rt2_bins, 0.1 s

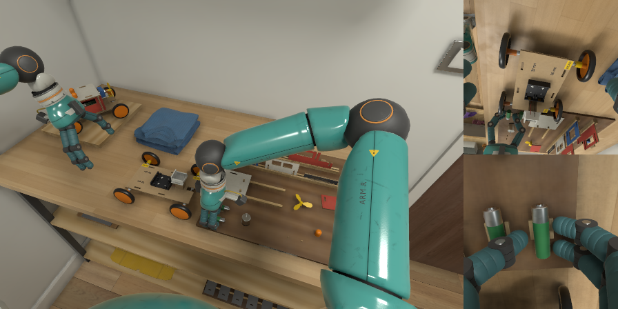R 418 -52 24, 0 0 -100, -96 28 0, 21, tips 0 -20 145, 12 18 146, -12 18 146. L 535 271 164, -3 -34 -94, 100 -8 0, 120, tips 0 69 145, 12 -68 147, -12 -67 147. Base. Camera 63 -92 621, 71 0 -71, 3 -100 3

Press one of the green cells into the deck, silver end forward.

0 128 128 128 128 128 128 214 128 130 128 128 126 128 128 126 128 128 128 128 128 128 128 13 128 128 128 128 128 128 128 128 128 128 128 128
